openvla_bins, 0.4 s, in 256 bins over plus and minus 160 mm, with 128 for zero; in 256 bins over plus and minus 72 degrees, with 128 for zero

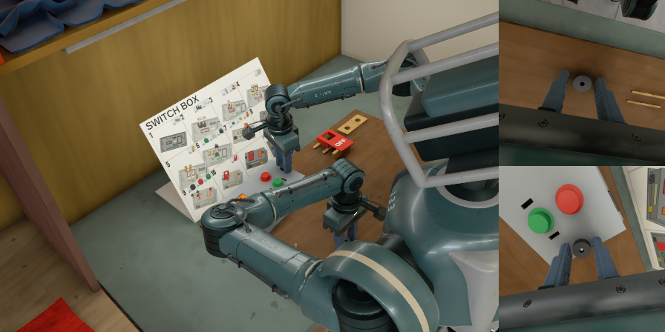R 93 -3 1327, 12 76 64, -46 -53 71, 30. L 233 179 1188, 12 76 64, -73 51 -46, 36. Base. Camera 957, -12 -76 -64

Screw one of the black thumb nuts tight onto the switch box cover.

128 128 128 117 60 70 69 128 128 128 128 128 128 83 128 128 128
